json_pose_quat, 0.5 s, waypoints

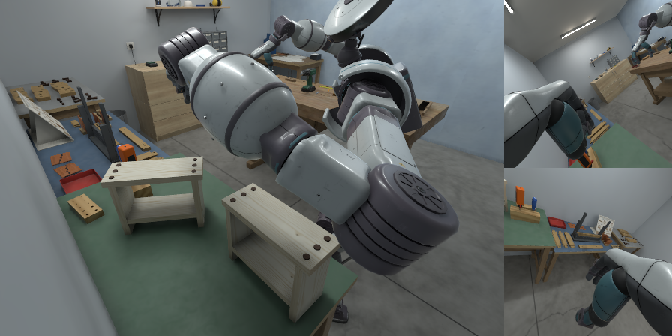R 564 -337 337, -1 0 -100, 96 27 0, 70, tips 21 13 153, 30 103 155, 6 103 155. L 559 372 421, 32 -34 -88, -61 64 -47, 0, tips 29 -55 100, 26 -60 154, 8 -54 93. Base. Camera 138 998 646, 28 -80 -53, -94 -33 0
{"right": {"position": [0.564, -0.337, 0.337], "rotation": [0.003, -0.604, -0.797, 0.001], "gripper": 0.070, "thumb": [0.021, 0.013, 0.153], "index": [0.030, 0.103, 0.155], "middle": [0.006, 0.103, 0.155]}, "left": {"position": [0.559, 0.372, 0.421], "rotation": [0.090, -0.360, 0.901, -0.224], "gripper": 0.000, "thumb": [0.029, -0.055, 0.100], "index": [0.026, -0.060, 0.154], "middle": [0.008, -0.054, 0.093]}, "base": [0.000, 0.000, 0.000]}

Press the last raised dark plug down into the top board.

{"left": {"gripper": 0.108, "thumb": [0.022, 0.009, 0.153], "index": [0.029, -0.129, 0.154], "middle": [0.006, -0.121, 0.155]}}
